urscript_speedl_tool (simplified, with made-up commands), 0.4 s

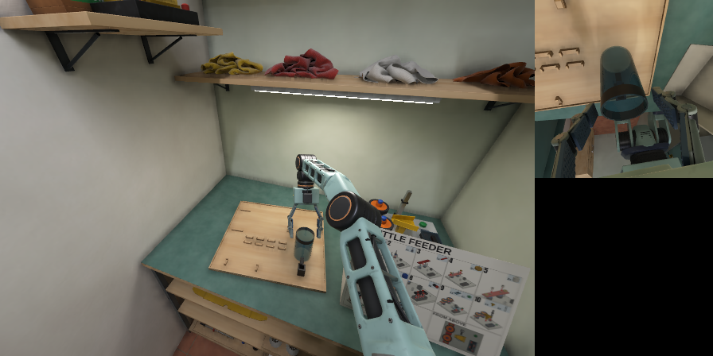R 149 619 521, -1 85 -53, 100 -1 -2, 94. Base. Camera 756, 0 56 83, 100 0 0

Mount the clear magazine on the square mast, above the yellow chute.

speedl(in_tool([0.003, 0.000, 0.005, 0.00, 0.00, 0.00]), a=5)
rq_move(81)
set_base([0.000, 0.000, 0.000])
